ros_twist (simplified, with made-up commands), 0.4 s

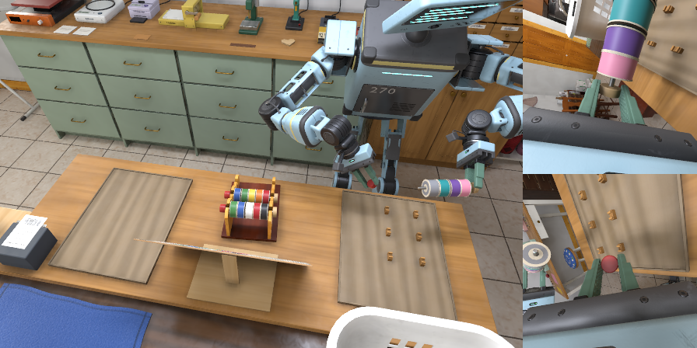R 554 -115 148, 25 63 -74, -10 -74 -67, 25. L 581 165 206, 92 -11 -38, -39 -10 -91, 30. Base. Camera 1321 -346 955, -68 -10 -73, -15 99 0

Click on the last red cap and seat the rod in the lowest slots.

right_twist: {linear: {x: 0.049, y: 0.048, z: 0.117}, angular: {x: 0.95, y: 0.58, z: -0.42}}
right_gripper: {position: 0.000}
left_twist: {linear: {x: 0.007, y: -0.044, z: -0.001}, angular: {x: 0.00, y: 0.00, z: 0.00}}
left_gripper: {position: 0.000}
cmd_vel: {linear: {x: 0.000, y: 0.000}, angular: {z: 0.000}}
